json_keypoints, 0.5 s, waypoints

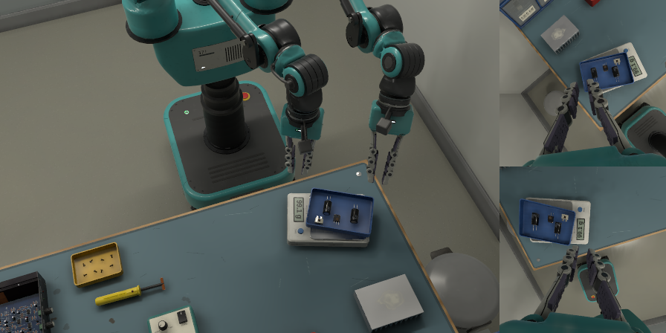R 706 33 159, 12 -7 -99, -49 -87 0, 18. L 786 192 159, 44 -25 -87, -49 -87 0, 18. Camera 1296 -218 1150, -53 12 -84, 30 95 -5
{"right": {"points": [691.2, 41.6, 278.2, 715.5, 49.6, 159.4, 696.8, 16.5, 159.5]}, "left": {"points": [733.7, 221.9, 263.1, 776.7, 175.8, 159.2, 795.5, 208.9, 159.2]}}

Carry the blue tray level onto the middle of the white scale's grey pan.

{"right": {"points": [681.6, 36.6, 283.8, 705.4, 44.4, 165.0, 686.7, 11.3, 165.1]}, "left": {"points": [725.8, 226.8, 269.9, 768.7, 180.6, 166.1, 787.4, 213.7, 166.1]}}
